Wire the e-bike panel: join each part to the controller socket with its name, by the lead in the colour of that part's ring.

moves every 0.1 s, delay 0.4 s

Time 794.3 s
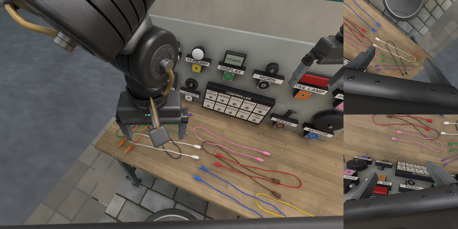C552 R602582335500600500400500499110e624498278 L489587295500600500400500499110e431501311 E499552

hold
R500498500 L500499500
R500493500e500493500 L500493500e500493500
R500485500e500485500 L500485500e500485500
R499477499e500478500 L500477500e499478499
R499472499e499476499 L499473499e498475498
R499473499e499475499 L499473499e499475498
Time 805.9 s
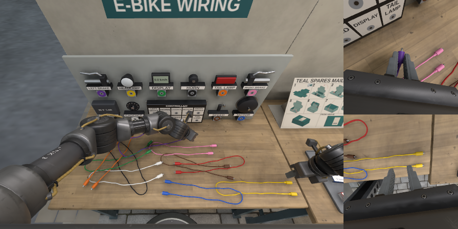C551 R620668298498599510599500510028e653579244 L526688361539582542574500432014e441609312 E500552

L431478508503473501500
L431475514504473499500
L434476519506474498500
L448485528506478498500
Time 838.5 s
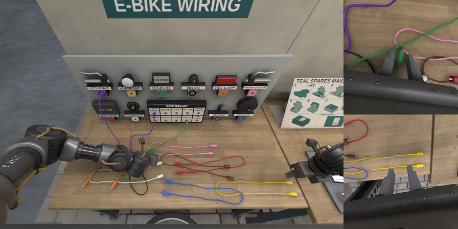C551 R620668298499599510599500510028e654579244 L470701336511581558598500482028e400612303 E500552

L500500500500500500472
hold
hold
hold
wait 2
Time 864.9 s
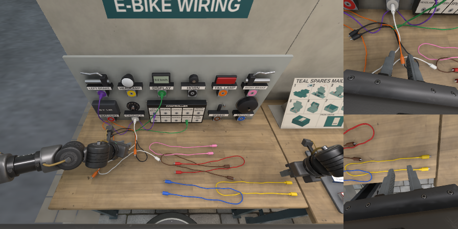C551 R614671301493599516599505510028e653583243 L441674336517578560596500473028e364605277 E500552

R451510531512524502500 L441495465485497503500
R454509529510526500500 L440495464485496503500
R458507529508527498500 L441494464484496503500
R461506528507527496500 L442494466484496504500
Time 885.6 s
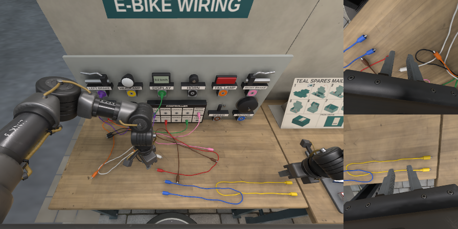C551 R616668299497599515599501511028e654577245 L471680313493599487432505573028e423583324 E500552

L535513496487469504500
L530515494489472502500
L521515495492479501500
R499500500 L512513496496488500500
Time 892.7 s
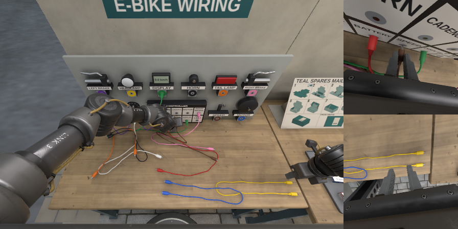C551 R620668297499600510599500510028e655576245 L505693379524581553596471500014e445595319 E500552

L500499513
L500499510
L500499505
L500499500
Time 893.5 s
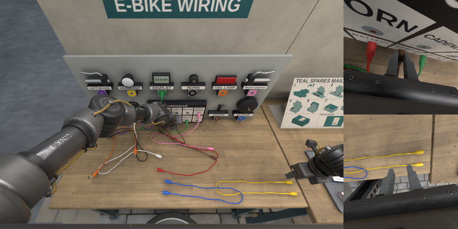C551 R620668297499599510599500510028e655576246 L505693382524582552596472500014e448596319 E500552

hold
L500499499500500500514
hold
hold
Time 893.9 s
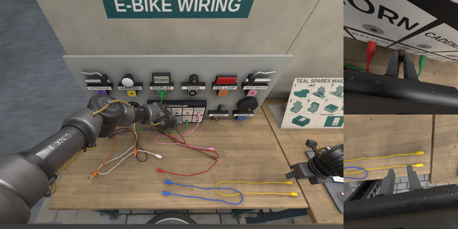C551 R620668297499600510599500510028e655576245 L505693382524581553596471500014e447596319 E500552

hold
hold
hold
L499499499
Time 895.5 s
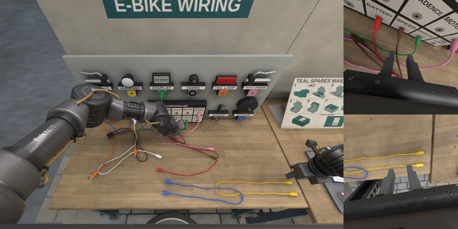C551 R620668297499600510599500510028e655576245 L506682364520584550596472510028e438589322 E500552

L500495464487479499500
L500495468488479498500e513503497
L499497472490481498500e511498499
L500497479492485498500e510493501
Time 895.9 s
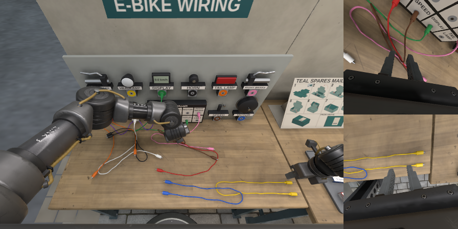C551 R620668297499600510599500510028e655576245 L506679350508591541590476535028e443590322 E500552

L499499487495490499500e507494501
L499499493497494500500e504495501
hold
hold
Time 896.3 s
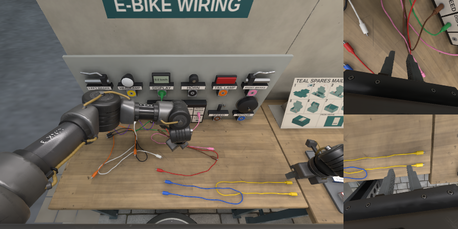C551 R620668297499600510599500510028e655576245 L506677338501596529576480561028e447591320 E500552

hold
R495501501499503500500 L498500499500501500500
R489502502499507500500 L492500498499502499500e492493504
R481504503498511500500 L474500494498507499500e472488509
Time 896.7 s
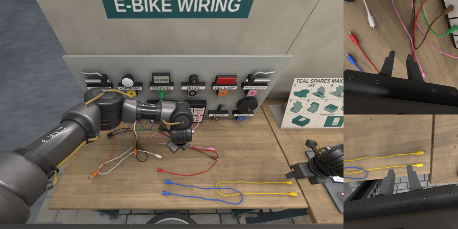C551 R620668297499600510599500510028e655576245 L506677335500597525572482568028e449590321 E500552

R475505504497513500500e490525520 L455499490496511499500e450488509
R467506505496516501500e486526529 L441499485495513499500e434492505
R461505508495518501500e483523537 L436497483495513499500
R454506509495521502500e479519545 L434496481495513499500
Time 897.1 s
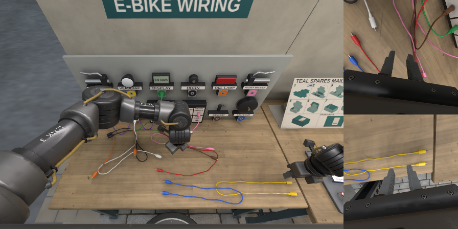C551 R617669297499600509600500504028e654579247 L504677335501597525573482566028e448589321 E500552

R451507511495523502500e475513552 L434495480495513500500
R448507513496525501500e473509554 L435495479495512501500
R446507515498527501500e469509553 L435495479496512501500e431495476
R447506517500528500500e466509549 L434495480497511501500
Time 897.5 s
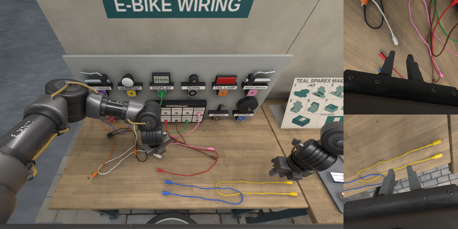C551 R604671300499600503598501481028e649589257 L481676329506598518584485553028e425584324 E500552

R448506518502528499500e462507548 L434495479497511502500
R451506520504528497500e456502551 L434494479498511502500
R456506521505528495500e450496553 L435495479498511503500
R461507521506528492500e442490555 L435495479499511503500
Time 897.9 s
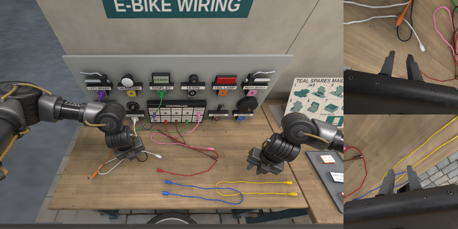C551 R582674305498600500585502448028e638593277 L454674320508599512592488539028e396581317 E500552

R465507521506527489500e434484555 L435494479499511503500
R470507521506526487500e426480551 L433494480500511503500
R475507521505525485500e422480543 L434495480501511503500
R479509522504526483500e417483533 L434496480501512503500
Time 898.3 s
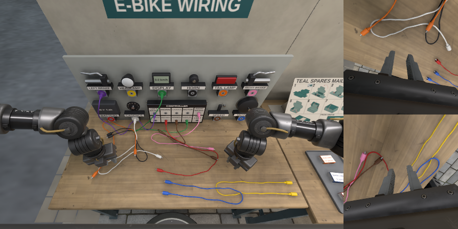C551 R566677313502600504563502422028e621595298 L431672313507599508596491526028e371577303 E500552

R482511521503526482500e415489522 L436496481501512503500
R486513519502524483500e422497511 L442496484502511503500
R490515517501522484500e432505501 L451497486502510502500
R495516513500519488500e446508496 L465497490501509501500
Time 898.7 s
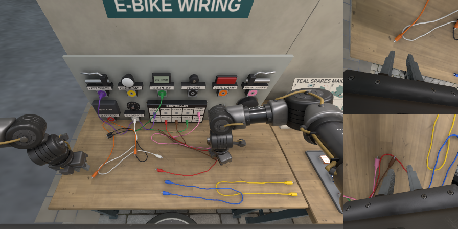C551 R552680322525597508528501404028e592587318 L401670304503600508599496509028e352570281 E500552

R499515508499515492500e460509494 L480498495501506501500
R502514505499510496500e474508495 L491499498501503501500
R502511503500505498500e486506496
R502506501
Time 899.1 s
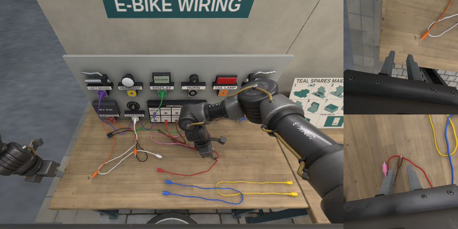C551 R547686330548588497495500400028e561586324 L379668298502600510600499494028e342565258 E500552

L501500500
R501500499500500500500
R500500500
hold
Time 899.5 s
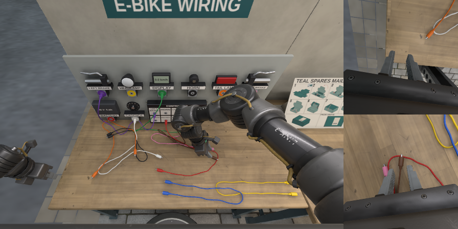C551 R547691332552585490482500402028e549589321 L375668297501599510599500490028e340563252 E500552

hold
hold
hold
L501499500
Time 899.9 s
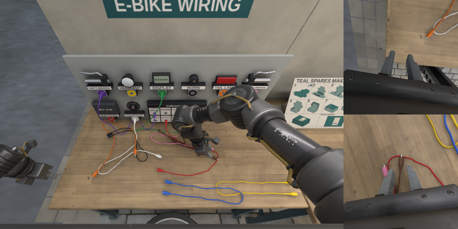C551 R547691332552585490482500402028e549589321 L375668297501599510600500490028e340563252 E500552

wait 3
R507510498500501500505
R513520496500502500500
R516524496500502500500
R513520498
R509514498
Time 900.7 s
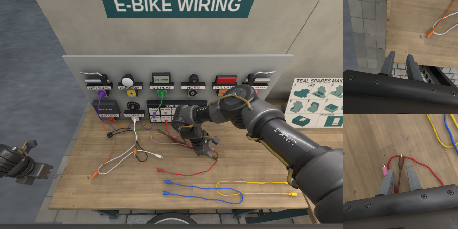C551 R547691332552585491482500402028e548589321 L375668297501599510600500490028e340563253 E500552

R505509498
R502504499
hold
hold
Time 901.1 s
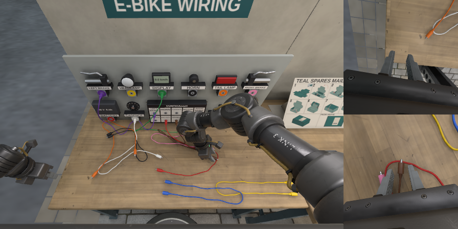C551 R553700331552585489480500402033e550595319 L375668297501599510600500490028e340563252 E500552

R500500500500500500467
hold
R500500500
hold
hold
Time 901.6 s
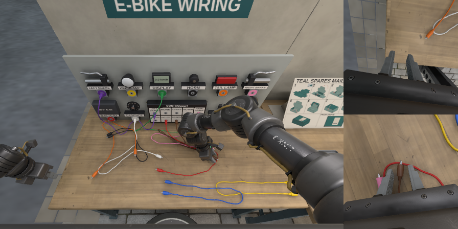C551 R554701330552585489480500402033e551597318 L375668297501599510600500490028e340563253 E500552

hold
R505497499
R510492499500499501500
R520486501500494502500
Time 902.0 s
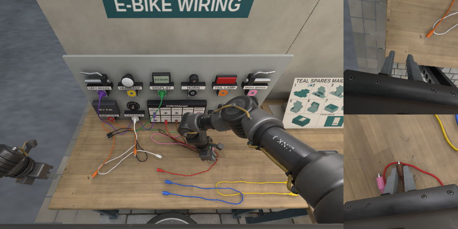C551 R554701330552585489480500402014e551597318 L375668297501599510600500490028e340563253 E500552

R526480505500487504500
R525477514499476509500
R519477524498468513500e555463509
R513477532496464513500e554469503
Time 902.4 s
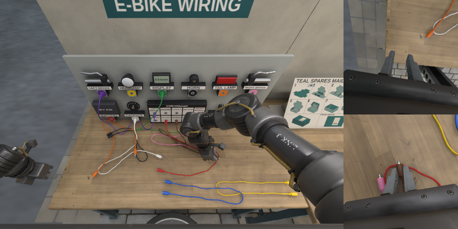C551 R556699330552585490481500402014e554595319 L376668297501599510600500490028e340563253 E500552

R508479535496463511500e552481496
R506480537496462507500e541484495
R505482536498461503500e531487495
R504486535501460499500e522489496
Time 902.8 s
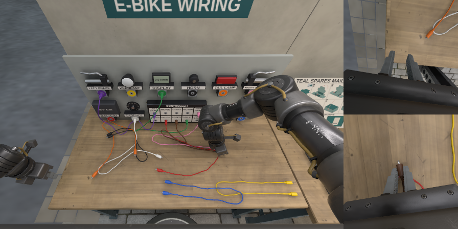C551 R565691337541591505517498401014e572583324 L375668297501599510600500490028e340563253 E500552

R503492532504460496500e519495495
R503499530507461494500e520503492
R501506528510464494500e524512488
R499514527512467496500e525519485
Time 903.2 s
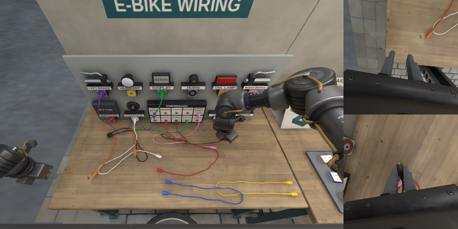C551 R567683351527594519565497424014e589576323 L375668297501599510600500490028e340563253 E500552

R497519527512470497500e520520486
R496519529510474498500e514522487
R495517530508479499500e505519491
R496512525505487500500
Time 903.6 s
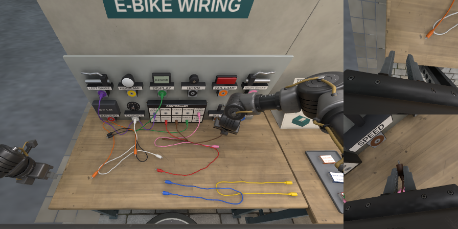C551 R568683364519590540594496466014e597576320 L375668297501599510600500490028e340563253 E500552

R497506518503494501500
R498502509501498501500
hold
hold
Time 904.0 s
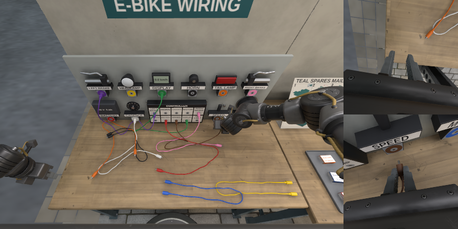C551 R567690375505583555600496497014e602585315 L375668297501599510600500490028e340563253 E500552

hold
hold
R500500503
R500500506
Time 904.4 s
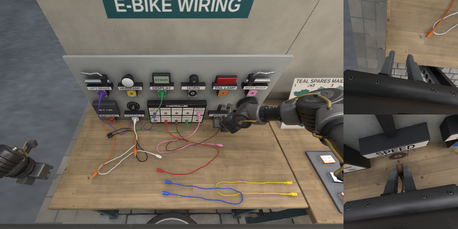C551 R566691379503583556600497501014e601586315 L375668297501599510600500490028e340563253 E500552

R500500508
R500500508
R500500509
R500500510
R500500512
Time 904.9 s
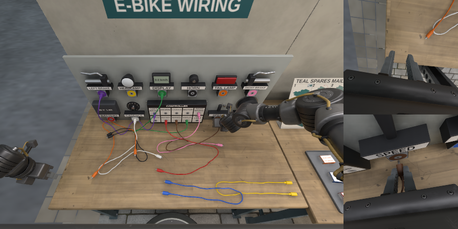C551 R566691379503583556600497501014e600586315 L375668297501599510600500490028e340563253 E500552

R500500515
R500500515
R501500511
R501500504
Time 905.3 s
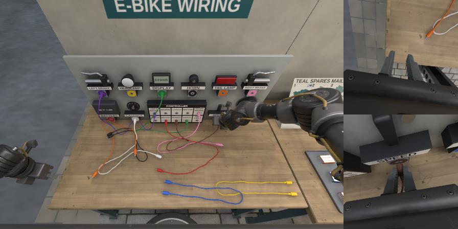C551 R566691383503583556600497501014e598587317 L375668297501599511600500490028e340563253 E500552

R500500499
R500500498
R500500498
hold
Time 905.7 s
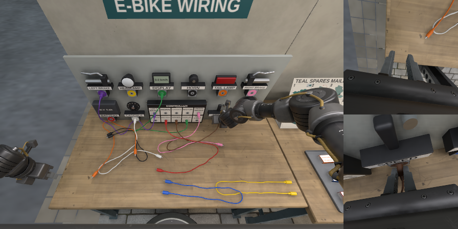C551 R566691385503584555600496501014e597587318 L375668297501599511600500490028e340563254 E500552

hold
hold
R499500499500500500514
R499500500
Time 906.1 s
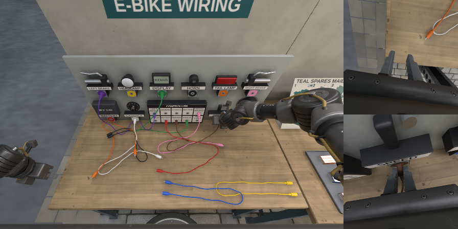C551 R566691383503583556600497500014e598587316 L375668297501599510600500490028e340563252 E500552

hold
R500498500
R500495496
R501490489
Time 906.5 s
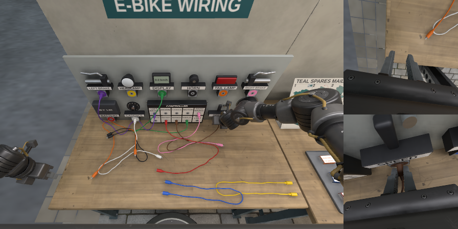C551 R566691383503583556600496500014e598587316 L375668297501599510600500490028e340563252 E500552

R501485476
R503482464499501500500
R512486455495510500500e523486493
R524493450490519501500e519490493
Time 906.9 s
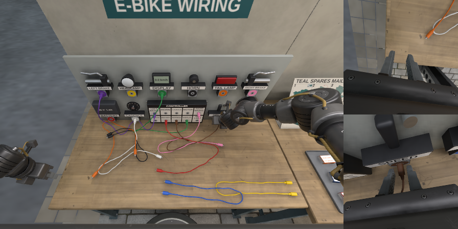C551 R566690383503583556600496500028e599586316 L375668297501599510600500490028e340563253 E500552

R534499449486526503500
R540502448484529504500
R544504448485531505500
R545504448487531506500
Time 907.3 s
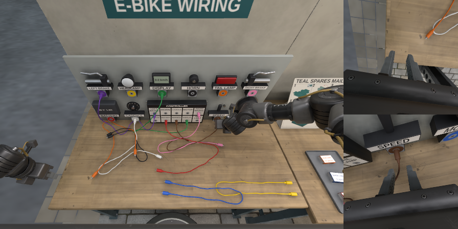C551 R567684370505584554600497496028e607581314 L375668297501599510600500490028e340563253 E500552

R546505448491532505500
R546504448495532503500e532498473
R547503449500532500500e529499472
R547502451504531496500e526500473
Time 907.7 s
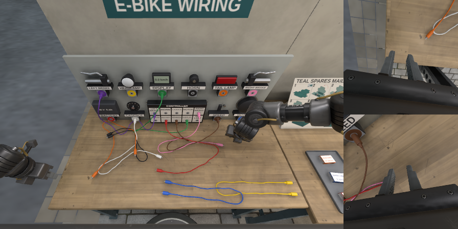C551 R582684350517593533592498460028e616580308 L375668297501599510600500490028e340563252 E500552

R546503452506530492500
R545502454506529489500
R542502458506528486500
R538503463505526485500
